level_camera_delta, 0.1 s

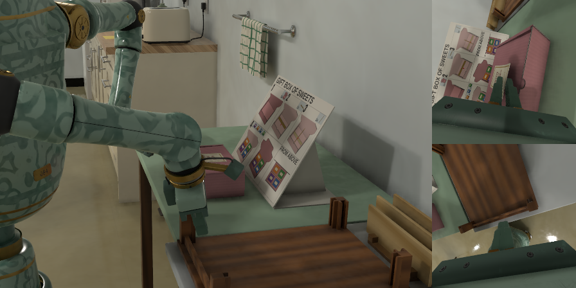R -20 480 1020, 19 93 33, 9 32 -94, 0. L -86 535 1633, 89 40 -22, -43 90 -11, 8. Base. Camera 1412, 0 30 95, 100 -1 0

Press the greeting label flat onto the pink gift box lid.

R500500500 L486496496499500503497 B500500500
